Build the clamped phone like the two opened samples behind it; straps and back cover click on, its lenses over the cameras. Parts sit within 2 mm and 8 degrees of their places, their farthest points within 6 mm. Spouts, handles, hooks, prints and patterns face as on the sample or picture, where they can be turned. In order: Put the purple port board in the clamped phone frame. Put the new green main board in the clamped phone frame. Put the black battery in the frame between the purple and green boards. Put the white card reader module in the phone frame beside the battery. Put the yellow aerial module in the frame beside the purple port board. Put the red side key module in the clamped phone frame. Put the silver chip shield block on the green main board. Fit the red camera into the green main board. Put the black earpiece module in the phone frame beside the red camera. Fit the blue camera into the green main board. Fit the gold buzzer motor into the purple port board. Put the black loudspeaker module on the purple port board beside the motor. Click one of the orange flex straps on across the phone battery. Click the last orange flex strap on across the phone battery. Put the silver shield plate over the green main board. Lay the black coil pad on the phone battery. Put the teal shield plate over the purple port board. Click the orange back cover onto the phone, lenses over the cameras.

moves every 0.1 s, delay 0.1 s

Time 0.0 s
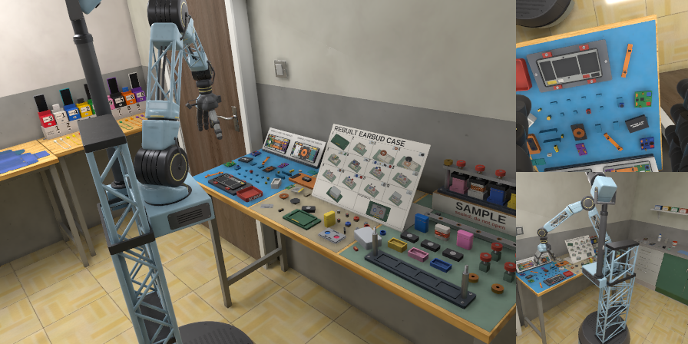C524 R431648717500600500457500590152t500408676i530590678m500590678r470590678e427515621

hold
Ri500503499r500503499
Ri500513494r500513494
Ri500520490r500520490
Ri500528482r500528482
Ri500522485r500522485
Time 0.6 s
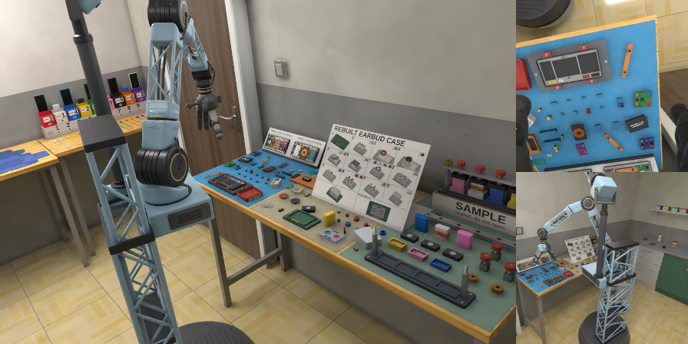C524 R431648717500600500457500590152t500408676i530605672m500590678r470605672e427515621

Ri500515489r500515489
Ri500508494r500508494
hold
hold
R501500500t500504500m500497500
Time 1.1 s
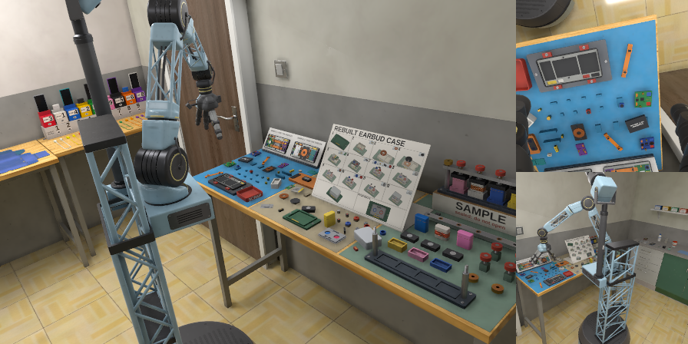C524 R431648717500600500457500590152t500407676i530624658m500590678r470624658e427515621

R502500500t500507500m500493500
R506500501500499500500t500510500m500490500
R511500503t500511500m500489500
R516500505500498500500t500510499m500490499
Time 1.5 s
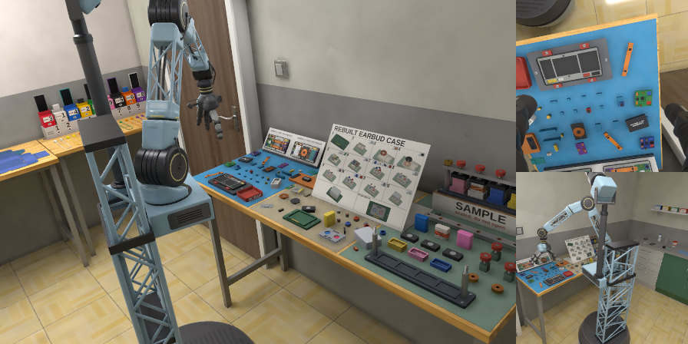C524 R433648718500600500456500590142t500416676i530624658m500581679r470624658e427515621

R520500506500498500500t500508499m500490499
R522500506500498500500t500507499m500489499
R522500505500498500500t500506500m500489500
R522499505500498500500t500507500m500489500
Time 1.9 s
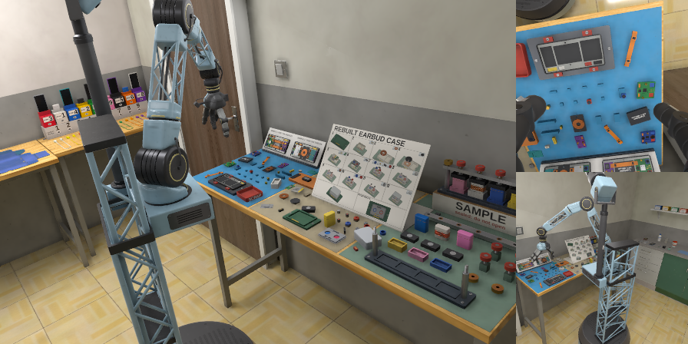C524 R441648720500600500454500589119t500425676i530624658m500568678r470624658e430516623

R522499506500498500500t500507500m500489500
R522500506500498500500t500508500m500488500
R522501507500498500500t500509500m500488500
R522500506500497500500t500509500m500488500
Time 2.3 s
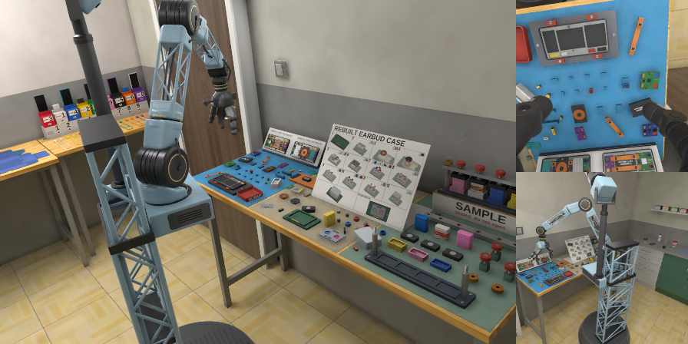C524 R448648722500600500452500587102t500432676i530624658m500557678r470624658e434518625

R522500506t500509500m500488500
R522500506500498500500t500509500m500488500
R522500506501498499500t500509500m500488500
R522499506501498499500t500509500m500488500
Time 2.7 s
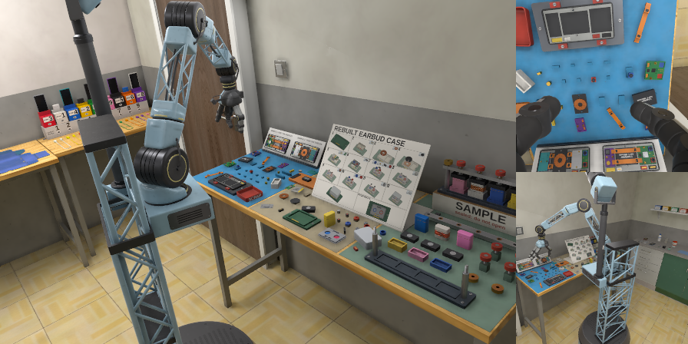C524 R458648725500600500448500586075t500442676i530624658m500541678r470624658e439521627

R522500505500498500500t500510500m500488500
R522500506500497500500t500511500m500488500
R522500506t500512500m500489500
R522499506500498500500t500512500m500489500
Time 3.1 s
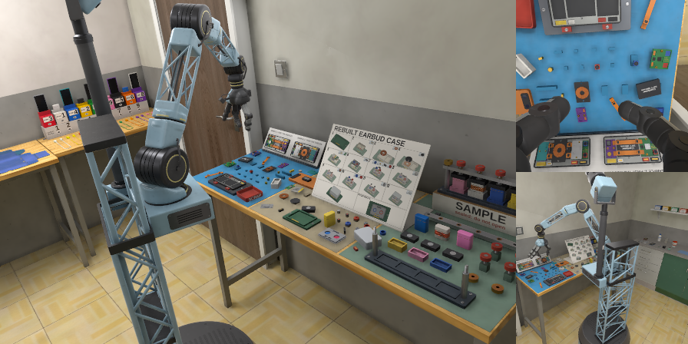C524 R466648727500600500446500584054t500452676i530624658m500529678r470624658e443523629

R522500506500498500500t500512500m500495500
R523501507500497500500t500512500m500495500
R522501506t500513500m500497500
R521505506500498500500t500513500
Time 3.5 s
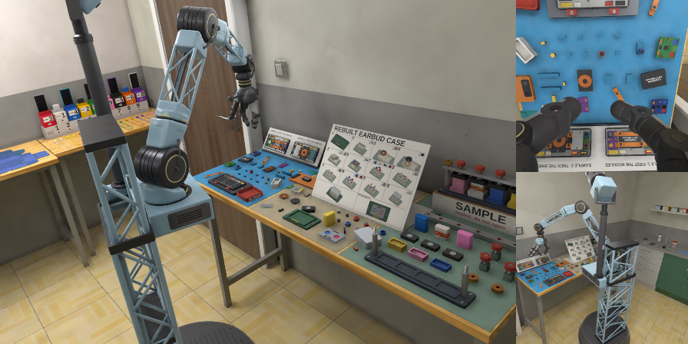C524 R476648731500600500443500582029t500466676i530624658m500519678r470624658e448526631

R522513506500498499500t500513500
R522522505500498500500t500504499i500500499m500493498r500500499
R522528506501498500500t500510495i500497502m500481492r500497502
R522532506501498500500t500502500i500502498m500500501r500502498
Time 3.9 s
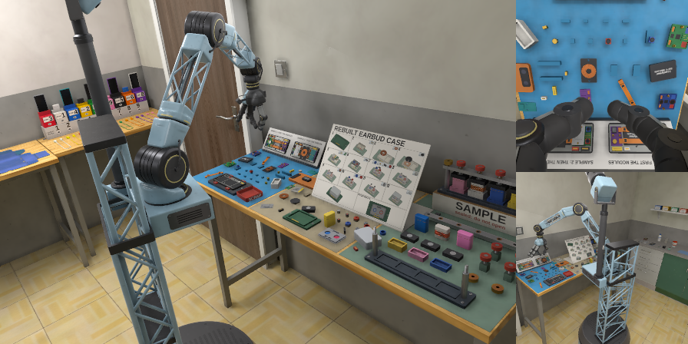C524 R485654733500600499441500580013t500478676i530622659m500514677r470622659e453531635

R522534506500497499500t500505499i500504497m500498499r500504497
R522534506500497499500t500509498i500502498m500494498r500502498
R522534506t500500501i500505496m500506502r500505496
R522534505501498500500m500508503
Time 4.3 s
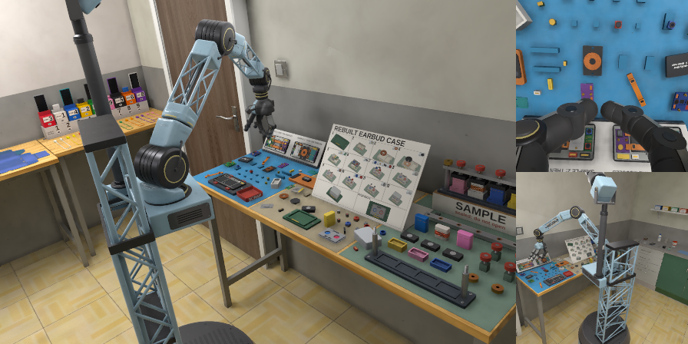C524 R492666736500600499438501578002t500483674i530622660m500509675r470622660e460539641

R522533506501498500500
R522533506500497500500
R522533506
R521534505501498500500
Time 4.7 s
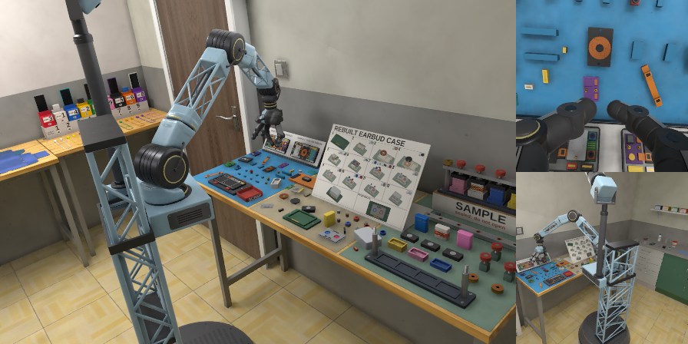C524 R502681738500600499435500576011t500482675i530625657m500516678r470625657e467549646

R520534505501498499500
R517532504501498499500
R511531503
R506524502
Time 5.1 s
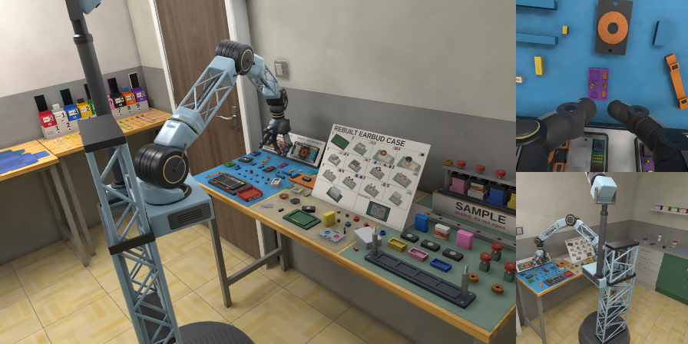C524 R509693740500600499434500575011t500482675i530625657m500516678r470625657e473560651

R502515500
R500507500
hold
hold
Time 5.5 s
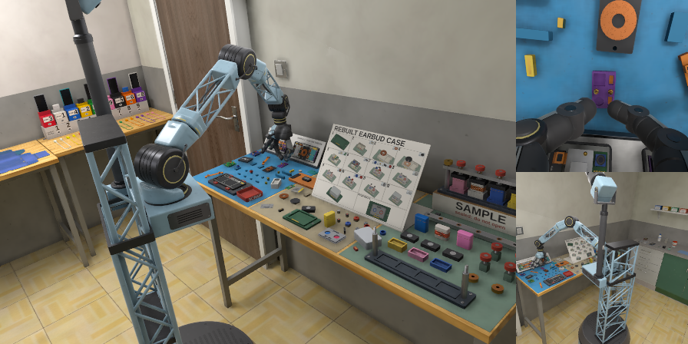C524 R511701741500600500433500575011t500482675i530625657m500516678r470625657e475565653

hold
hold
R500499500
R500497500
R500495501
